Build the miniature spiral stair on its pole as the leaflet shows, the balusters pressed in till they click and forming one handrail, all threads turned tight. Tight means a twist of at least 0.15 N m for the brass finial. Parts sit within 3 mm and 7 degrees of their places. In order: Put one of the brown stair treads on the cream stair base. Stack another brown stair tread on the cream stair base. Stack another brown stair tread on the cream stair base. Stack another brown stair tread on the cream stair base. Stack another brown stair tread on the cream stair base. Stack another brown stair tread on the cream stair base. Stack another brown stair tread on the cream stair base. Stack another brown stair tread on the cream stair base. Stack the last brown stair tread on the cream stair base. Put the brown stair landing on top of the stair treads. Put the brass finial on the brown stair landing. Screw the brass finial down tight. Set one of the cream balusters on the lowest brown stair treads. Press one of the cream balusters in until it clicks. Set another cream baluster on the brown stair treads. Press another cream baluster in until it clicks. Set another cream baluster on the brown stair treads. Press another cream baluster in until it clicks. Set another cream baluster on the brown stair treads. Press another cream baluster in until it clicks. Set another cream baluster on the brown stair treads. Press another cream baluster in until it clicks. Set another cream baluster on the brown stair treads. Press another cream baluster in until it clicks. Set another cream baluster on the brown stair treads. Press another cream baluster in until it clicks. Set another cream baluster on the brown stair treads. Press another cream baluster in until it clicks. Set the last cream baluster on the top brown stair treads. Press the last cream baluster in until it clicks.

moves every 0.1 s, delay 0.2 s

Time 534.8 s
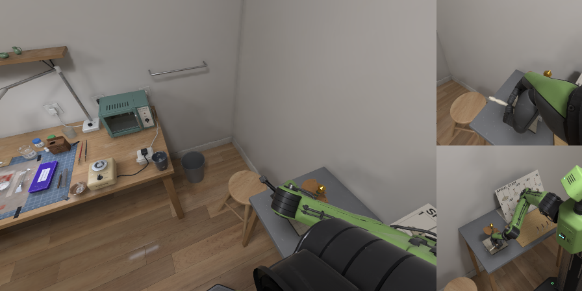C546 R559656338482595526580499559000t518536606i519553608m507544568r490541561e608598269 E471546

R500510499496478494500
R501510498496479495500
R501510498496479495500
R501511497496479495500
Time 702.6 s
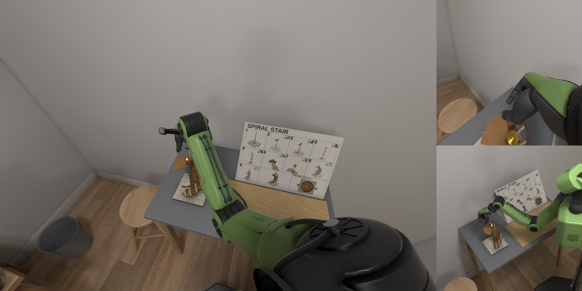C546 R462626372472596495482500598008t515531624i516563625m506543574r490540566e511623299 E471546

R500517499e499520501
R500511500e498516503
hold
hold
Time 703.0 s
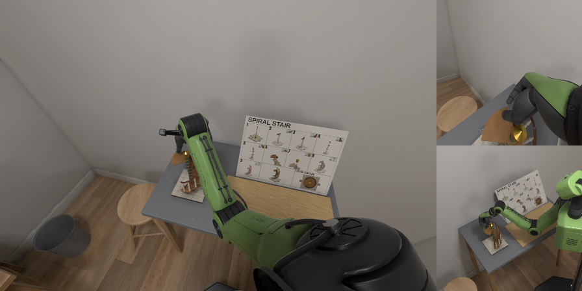C546 R462626372472596495482500598008t515531624i516563625m506543574r490540566e511622299 E471546

hold
hold
Rr501500501
Rm500501501
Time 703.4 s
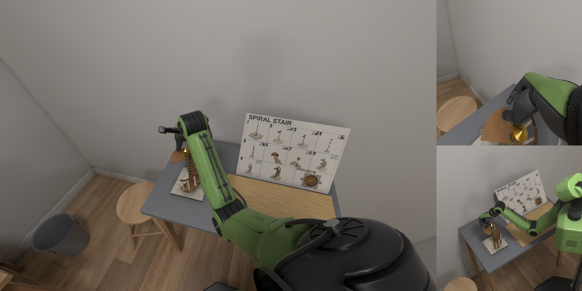C546 R462624372472596495482500598007t515531624i516563625m506543574r490540566e511621300 E471546

R499503500
R499504500
hold
R500505499
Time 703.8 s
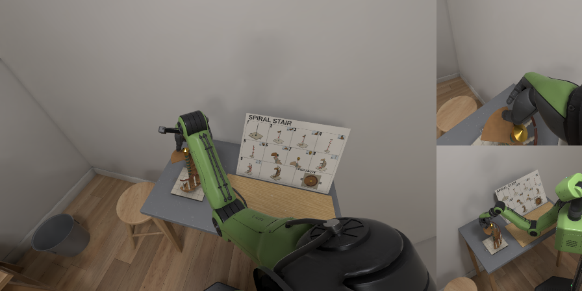C546 R462624373472596495482500598008t515531624i516563625m506544575r491540566e511621300 E471546

hold
Rr499500501
Rm500500499
Rm500499499
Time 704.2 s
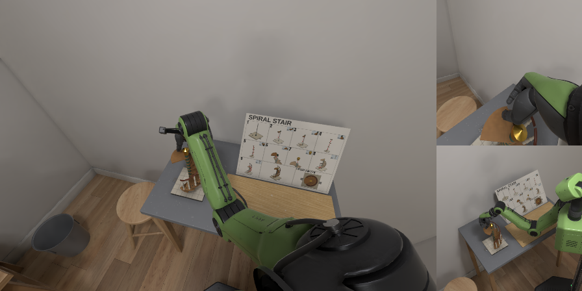C546 R462625373472596496482499598008t515531624i516563625m506544575r491540566e511622300 E471546

R497504499
hold
R496505499
hold
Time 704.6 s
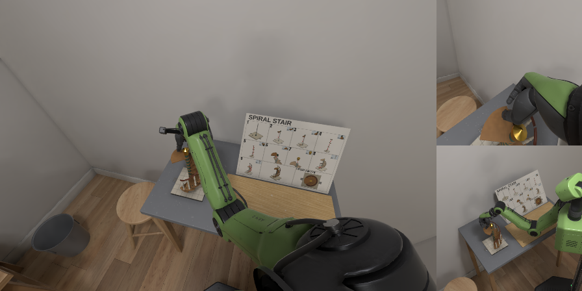C546 R462625373472596495482500598008t515531624i516563625m506544574r490540566e511621300 E471546

R497506499
R497507499
R497508499
hold
